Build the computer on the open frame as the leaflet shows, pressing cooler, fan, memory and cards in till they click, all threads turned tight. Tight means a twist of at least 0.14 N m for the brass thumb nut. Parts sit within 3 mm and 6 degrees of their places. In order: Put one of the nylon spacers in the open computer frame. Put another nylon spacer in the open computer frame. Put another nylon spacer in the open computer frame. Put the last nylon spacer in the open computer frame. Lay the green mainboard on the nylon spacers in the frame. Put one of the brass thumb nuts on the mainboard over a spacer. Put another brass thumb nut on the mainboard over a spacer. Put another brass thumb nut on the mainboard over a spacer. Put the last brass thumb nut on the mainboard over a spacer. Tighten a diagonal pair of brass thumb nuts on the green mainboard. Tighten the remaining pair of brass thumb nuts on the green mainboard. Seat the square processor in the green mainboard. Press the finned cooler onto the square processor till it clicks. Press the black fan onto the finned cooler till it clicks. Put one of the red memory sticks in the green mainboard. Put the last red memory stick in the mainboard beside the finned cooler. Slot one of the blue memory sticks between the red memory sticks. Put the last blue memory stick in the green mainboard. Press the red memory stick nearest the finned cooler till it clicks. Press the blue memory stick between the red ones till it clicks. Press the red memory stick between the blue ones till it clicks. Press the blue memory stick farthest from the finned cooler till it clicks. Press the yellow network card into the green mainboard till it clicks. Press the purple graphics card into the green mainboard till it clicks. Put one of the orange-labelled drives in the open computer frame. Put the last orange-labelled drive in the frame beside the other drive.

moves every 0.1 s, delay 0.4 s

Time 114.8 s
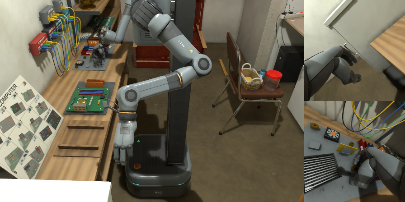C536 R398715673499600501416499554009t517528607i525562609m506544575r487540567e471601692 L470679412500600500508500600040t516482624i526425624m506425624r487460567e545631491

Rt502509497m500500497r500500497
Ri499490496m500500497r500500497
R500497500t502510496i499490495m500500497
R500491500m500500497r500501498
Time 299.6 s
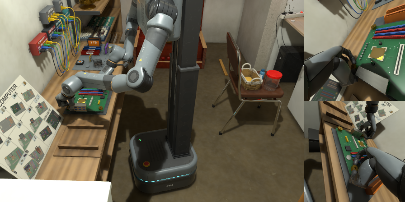C536 R428710568499600500427499432006t517531607i525563609m506544572r487540563e464643671 L384710519500600499580500440004t515467607i525437609m506456570r487460562e484639477

R501501502500551500500t503506497i500492496m500500497e535522450 L499499503501552500500t502497499i500504498r500499498
R501501502501544500500t502505498i499494497m500500497r500501498 L500499503501545500500t501497499i500503499m500499498r500499499
R501501501501533500500t502504498i500494497m500500497 L500499503501535499500r500499499
R501500501500518500500t501504499i500496498m500501498r500501499 L500498502500520499500
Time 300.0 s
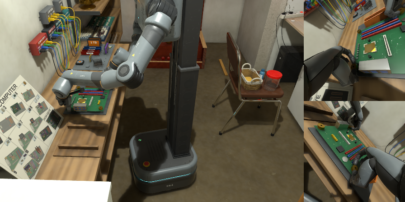C536 R428710568499600500402499478006t516531607i525563609m506544568r487540560e476651662 L384710519499600498540499409005t517468607i525437608m506456566r487459558e474633476

Rr500501499 Li500504498
Rr500501499 L500499502500502500500t500496498
Rr500501499 Lt500495498i500505498
R501500501500500499500 Lt500494498
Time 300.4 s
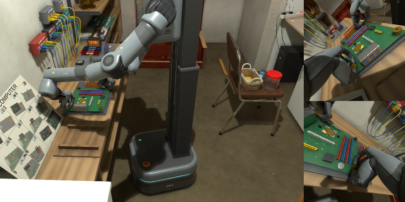C536 R429710568499600501407499536006t517530607i525563609m506544564r487541558e488658643 L383710520499600500483499401007t518469607i525436609m506455563r486458557e458628487

Lt500493498i499506498
hold
R500501501500499500500t501503499i500496498 Lt501495498i500504498
R500501501500498500500t500501500i500499500 L500499501500498500500t500498499i500501499
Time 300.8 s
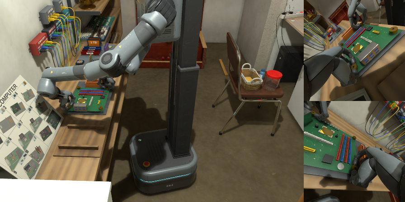C536 R429710568499600501407499538007t517530607i525563609m506545564r486542557e489658641 L384710520499600500480499402007t517469607i525437609m506455563r486457556e456627489

R500501502500495500500t500499500i500501500 L500499501500496500500t500501500i500499500
R500501501500491500500t500499500i500502500 L500499501500492500500t500501500i500498500
R499500501499484500500t500498500i500502500 L500500500500485500500t500502500i500498500
R499499499499469500500t500497500i500503500e481491536 L500501499500469500500t500502500i500497500
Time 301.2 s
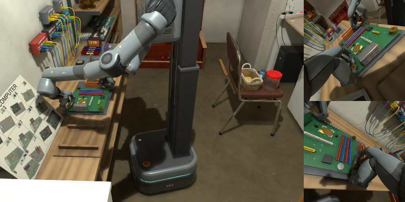C536 R429710568500600501407499538007t518530607i525563609m506545564r486543556e489658641 L384710520499600500480499402006t517469607i525437609m506455563r486457556e456627489

R499500499500454500500t500500501i500498500m500499511r500498510 L501501498499454500500t501499500i500501500m500501512r500502510
R499500499500449500500t501507498i500493497m500499510r500498509 L502501498500450500500t501495499i500505499m500501511e546515474
R499499499499450500500t500501500i500499500m500500509r500499508 L502500499501451501500t502487495i499512495m500500506r500501505e546522488
R499498499499456500500t500503499i500497499m500500503 L501500499501456501500t503482492i499515492m500500497r500499498
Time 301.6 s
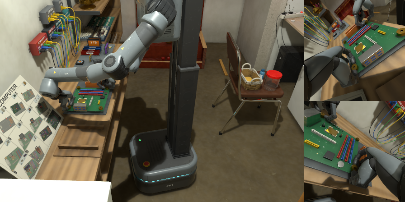C536 R429710569500600500402500519010t517528607i526565609m506545564r486543556e487658646 L383710520499600499499499400010t517472608i526435609m506455563r486457556e460628486

R500499499500466500500t501512495i499489495m500500498r500500499 L500499499500465501500t502485494m500500497r500500497
R500499499500485499500t502520490i498481489r500500497 L499499499500484501500t503487494i499512493m500500497r500500497
R501500499499506499500t503518492i499483490m500500497e503502498 L499499499500506501500t503488495i499511494m500500497r500500497
R501500500499526500500t502514494i499486492m500500497r500500497 L499500499500527500500t503491496i499509495m500500497
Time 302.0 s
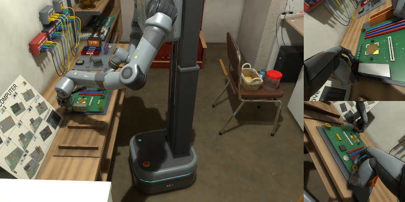C536 R428710568498600500414499450008t518529607i526564608m506544574r487541566e473649665 L384710519500600499565499424006t517469607i525437608m506456573r487459564e478635476

R501500500500541500500t503511495i499488494m500500497r500500497 L498500500499541500500t503493497i499507496m500500497r500499497e464479499
R501500501500549500500m500500497 L498500501500549500500t503495498i500505497m500500497
R501500501500554500500t503509496i499490495m500500497r500500497e540525449 L498499502500554500500t502497499i500504499r500499498
R501500501500549500500t501504499i499495498m500500499r500500499 L499498502501549499500t501498499i500502499m500500499r500501500
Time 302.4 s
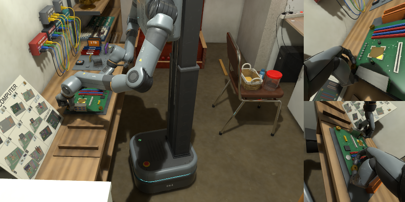C536 R428710568499600500420499440006t516531607i525563608m506544571r487541563e466645670 L384710519499600499573500432005t516468607i525437609m506456568r487459560e484639477

R501500501500540500500t499500500i500500499m500500502r500500501 L499498502501539499500t499500500i500501500m500500502r500501501
Rt499499500i500501500r500500502 L500498502t498500500i500499500
R500500501500499500500t500498500i500502500 L500498502500499500500t498501500i500499500r500500501
R500500501500477500500t500498500i500503500e485495527 L500499501500478500500t499502500i500498500
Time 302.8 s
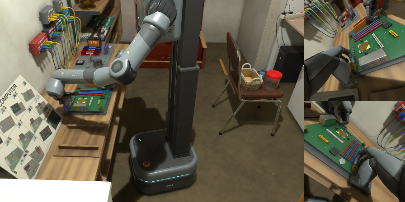C536 R428710568499600500400499507006t516531607i525563609m506544567r487541560e483655654 L384710520498600498511498401006t518469607i525437609m506456565r487458558e467631480

R499500500500458500500t501498501i500501501m500500503r500500503 L500501499500459500500i500499500m500500503r500500503
R498500499500449500500t502504499i500497499m500500505r500500505 L501501498500450500500t502497499i500503499m500500508r500501507
R499499499500449500500t503512496i499489495m500500502r500500502e460475547 L502501498501450500500t502491497i499508497m500500505r500501505e547519484
R500499499500454500500t501502499i500498499m500500502r500500502 L502500499501454501500t501499500i500501500m500500504r500500505
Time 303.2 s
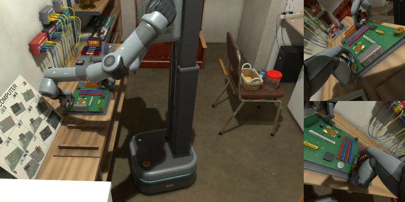C536 R429710568499600500403499525009t516529607i526564609m506544570r487541561e488658644 L383709520498600499494499400008t516471608i526435609m506456567r487459559e459628487

R500499498500461500500t501508497i499492497m500500499r500500499 L501500500501461501500t501497499i500503499r500500501e535523505
R500499499499476499500t502514494i499487493m500500497r500500497 L501500500500477501500t502490496i499510495m500500498r500500498
R500499500499497499500t502511496i499490495 L501500500500497500500t503484493i499515492
R501499500500519500500t502507498i499493498m500500497r500500497 L501501501500518500500t503487494i499513493m500500497r500500497
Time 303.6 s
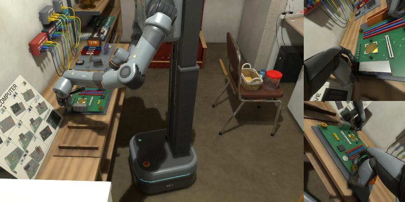C536 R428710568499600501411499455006t517531607i525563608m506544573r487541565e475651664 L384710519500600498560499420006t517469607i525437608m506457573r487460565e476634477

R501499500500536500500t503504499i500496499m500500497r500500497e534523475 L501501501499536500500t502488495i499512494m500500497r500500497
R501499501500547500500t502503499i500497499m500500497 L500501501499546500500t502490496i499510495m500500497
R501500501500553500500m500500497r500500497e541526453 L500500502500551499500t502492497i499509496m500500497r500500497
R501500500500552500500t501502499i500498499m500500499r500500499 L500500502501551499500t501495498i499506498m500500499r500500499
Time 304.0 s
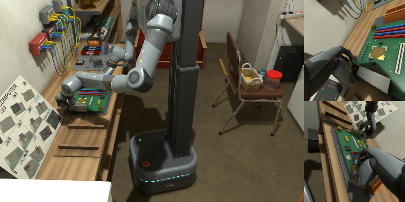C536 R428710568499600500423499437005t516531607i525562608m506544571r487541562e466644671 L384710519499600499576500435006t517469607i525437609m506457572r487460564e485640478

R501500500501543501500t500501500i500499500m500500501r500500501 L501499502501543500500t500499499i500501499m500500501r500500501
R502499500501529501500t500499500i500501500m500500502 L501499501500529500500t500501500i500499500m500500502
R501499501501508500500t500499500i500502500 L500499501500507500500t500501500i500498500
R500500501500486500500t500498500i500502500 L500500500499485500500t500502500i500497500
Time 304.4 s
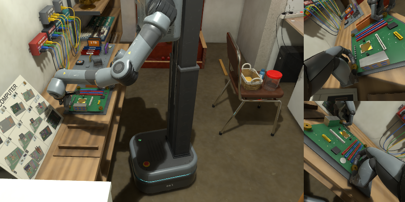C536 R428710568500600500400500500006t516531608i525562609m506544567r487541559e482654657 L383710520499600499518499402006t516469607i525437609m506456568r487460560e469631479

R499500500500465500500t500497500i500503500e478490540 L500501499499465500500t500502500i500497500
R499500500500452500500t502502500i500499500m500500506r500500506 L501501498499452500500t501499500i500501500m500500505r500500505
R499499500500450500500t502505499i500496499m500500505r500500505e461477550 L501501498500449500500t502493499i500506498m500500504r500500504e547516477
R499499499500451500500t501502500i500498500m500500505r500500505 L501500499501451501500t503485495i499514494m500499500r500499501e547524492
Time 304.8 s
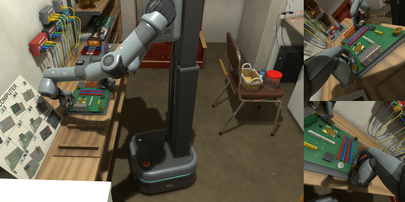C536 R429710568500600500404500528008t516529608i526564609m506544569r487541560e489658643 L383709520499600500490500401008t516471607i526436609m506457570r487460561e458628487

R500499497499458500500t501504498i500496498m500500501r500500501 L500499499501458502500t504479490i499519489m500500497r500500497
R499500499500469500500t501509496i499492496m500500497r500500498 L500499499501468502500t503483492i499516491m500500497r500500497
R499499500500490500500t502513494i499488494r500500497 L500499499500489501500t503486494i499513493m500500497r500500497
R500499500499511499500t501510495i499491495m500500497r500500497 L499499500500510500500t502488494m500500497r500500497
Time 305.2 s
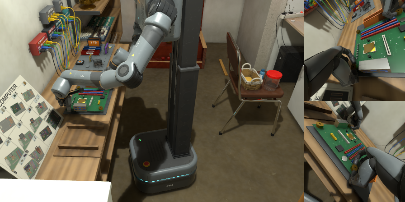C536 R428710568499600501408499462007t517530608i525563609m506543574r487540565e477652662 L384710519500600498554498416006t517469607i525437608m506457574r487460565e474633477

R500500500499530499500t501508497i499492496m500500497r500500497e529519482 L499500500500529500500t502490495i499511494m500500497
R500500501500543500500t502503499i500496499m500500497r500500497 L499500501499543500500t501493497i499508496m500500497r500499497e464480500
R500500502500550500500i500497499m500500497r500500497 L499499502499550500500t501495498i499506497m500500497
R501500502500553500500t501502499m500500498 L499499503501553500500t501497499i500505498
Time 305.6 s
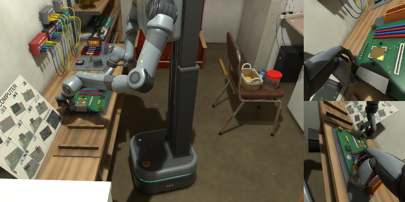C536 R428710568498600500424499435005t517531607i525562608m506544571r487540564e465644670 L384710519500600499578500437005t517468607i525437609m506456569r487459561e485640478

R501500501501546500500t500501499i500499499m500500501r500500501e528516451 L499498503501547500500t501498499i500502499m500500501r500501500
R502500501501535500500t499500500i500500499 L499498503501537500500t500499500i500499500r500501502
R501500501501516500500t499499500i500501500 L500498502500517500500t500501500
R500500500501494500500t500499500i500502500 L500498502500495500500i500498500r500500501
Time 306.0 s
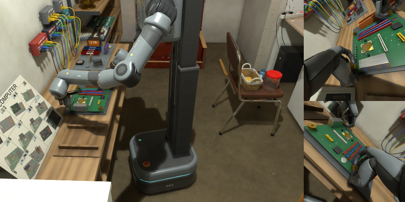C536 R428710568500600499400500493006t517531607i525562609m506544568r487540560e481654658 L384710519499600498526498403005t517468607i525437608m506456566r487458558e472633478

R500500500500472500500t500498500i500503500 L501500500500473499500t499502500i500497500
R499500499500455500500t501500500i500499500m500500506r500500506e472486550 L501501498500456499500t500499500i500501500m500500508r500500507
R499499499500449500500t502504499i500497499m500500505r500500505 L502501498500449500500t501497499i500503499
R499499500499450500500t502511497i499491497m500500501r500500501 L501500499500450501500t501491497i499508497m500500504r500500503
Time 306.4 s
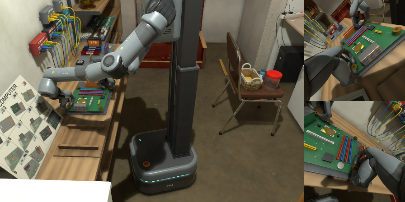C536 R429711569500600501405500531008t516529607i525563608m506544569r487540561e489658643 L383709520498600499487499401007t517470607i526436609m506456567r487459560e458628488

R500499499499454500500t503517493i499486493m500500497r500500497e459473538 L501500499500456501500t502485494i499513494m500500497r500500497
R500499498500462500500t502517492i499485492 L500499499501463501500t503484493i499515493m500500497r500500497
R500499498500479499500t502515493m500500497r500500497 L500499500501478501500i499513493m500500497r500500497
R500499499499500499500t502514494i499487493m500500497r500500497 L499500500500500501500t504487494i499512493m500500497r500500497
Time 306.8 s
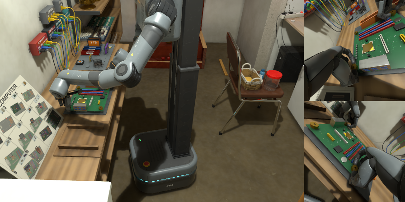C536 R428710569499600501405499470007t517529607i525563608m506543574r487540566e480653659 L384710519500600498548498412007t517470607i526436608m506456574r487460566e472633478

R501500499500520500500t502512495i499488494m500500497 L499500500500520500500t503490495i499510494m500500497
R501500500500536500500t503510495i499490495m500500497r500500497e536523475 L499501500500536500500t503493497i500507496m500500497r500500497
R501500500500546500500t503507497i499493497m500500497 L499500501500546500500t502495498i500505498m500500497e462482507
R501500500500552500500t503505497i500494497m500500497r500501498 L499500502500552500500t502497499i500503499m500500497r500499498
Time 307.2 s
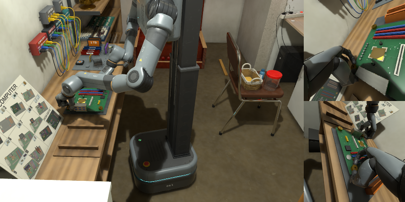C536 R428710568499600500426499433005t516531607i525563609m506543570r487540562e465644671 L384710519499600499580500440004t516468607i525437609m506456570r487460562e484639476

R501500500500552500500t503504498i500495498r500501498e536521447 L499499502501551500500m500500497r500499498
R501500500500544500500t502503498i500496498m500501498 L499498502501544499500t501498499i500502499m500499498
R501500500501533500500t502503499r500501499 L500498502500533499500r500499499
R501500500501518500500i500497499 L500498502500518500500m500499500r500499500
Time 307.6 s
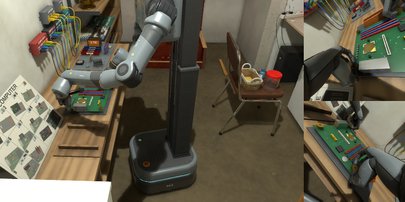C536 R428710568499600500402499480006t516531607i525563609m506544566r487540558e478652662 L384710519499600498537499407005t517468607i525437608m506456566r487460559e474632476

Rr500501500 Lt500497499i500503498
Lt500495499i500504498
Rt501502499i500498499m500500501 Lt500495498
Ri500499499 Lt500497499i500503499
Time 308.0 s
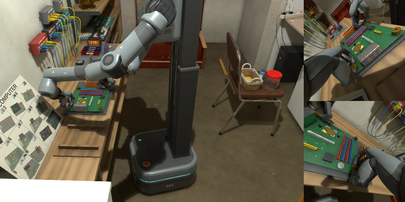C536 R429710568500600500406500535007t517530607i525563608m506544564r487542557e490658643 L384710520498600499482498402007t518469607i525436609m506455564r487458557e458628487

R500500500500499500500t500501500i500499500m500500501 L499500501500498500500t500499500i500501500
R500499500500496500500t500499500i500501500m500500499 L499500500500495500500t500501500i500499500
R500499501500491500500t500498500i500501500m500500499 L499500500500491500500t500502500i500498500
R499500501500482500500t500497500i500502500 L499500500500482500500t500502500i500497500
R498500500500466500500t500497500i500503500e479491540 L500501499500466500500t500503500i500497500
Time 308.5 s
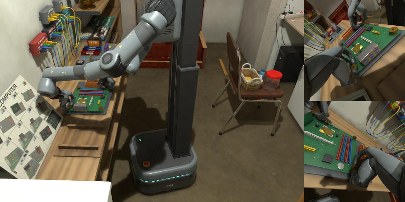C536 R429710568500600501407499537007t517530607i525564608m506545564r486542557e490658641 L384709520498600499481499402007t518469607i525437608m506455564r487458557e457627488

R499500500500453500500t501500500i500499500m500499511r500498510 L501502498500454500500t500499500i500500501m500501511r500502510
R499500500500450500500t501507498i499493498m500499510r500498509 L502501498501451500500t500493498i499506498m500501510r500502508e545514476
R499500499499453500500t501503500i500497500m500500509r500499508 L502500499501453500500t500498500i500501500m500500508r500501507e543520489
R500499497499459499500t501506498i500495498m500501502r500500501 L501499499501459501500t500498499i500502499
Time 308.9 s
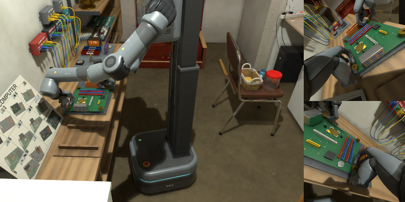C536 R428710568499600501401499516010t517528607i526565609m506545564r486542557e489658646 L383710520499600498502499400010t518472608i526434608m506455564r487458557e460628485

R500499499500468500500t501512495i499490495m500500498r500500497e465477522 L500499499500467501500t501490496i499509496m500500499r500500499
R499499500500488500500t502517492i499486491r500500497 L500500499500487501500t503482491i499516491m500500497r500500497
R499499500500509499500t502514494i499488493m500500497r500500497 L500501500500508501500t503483492i499516491
R500499500500527499500t502511496i499490495m500500497r500500497 L500501500499527500500t503486494i499514493m500500497r500500497
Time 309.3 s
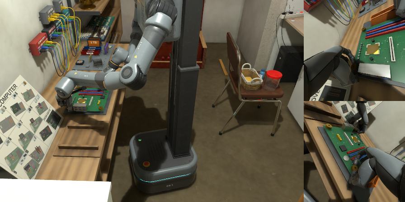C536 R428710568498600500415499448007t517529607i525563608m506543574r487540566e474650665 L384710519500600499566499425008t517470607i526436608m506456574r487460566e478635476

R500500501500541500500t502508497i500493497m500500497 L500501501499540500500t501491496i499510496m500500497r500500497
R500500501500549500500t502503498i500496498m500500497r500500497e543526460 L499501501500548500500i499509496m500500497
R500500502500552500500t501503499i500497499m500500497 L499501502500552500500t501492496i499508496m500500497r500500497
R501500502500548500500t500501499i500498499m500500499r500500499 L500500502500548500500t501496498i500504498m500500499r500500499
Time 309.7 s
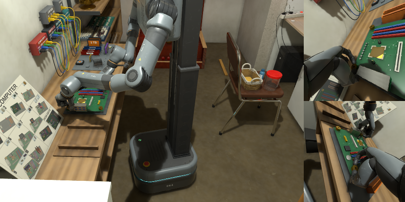C536 R428710568499600500419499441005t517531607i525562608m506544571r487540563e467645669 L384710519499600499572500431005t517468607i525437608m506456571r487460563e483638476

R501500501500539500500t499501500i500500499m500500502r500500502 L500500502500539499500t500500501i500500501m500500502r500500501
Rt499500500i500501500r500500502 L501499501t500501500i500499500r500500502
R500500501501497500500t500499500i500502500e495500503 L501499500500498499500t500502500i500498500
R500500500501476501500t500498500i500503500e484495528 L501501499500476500500t500502500i500497500
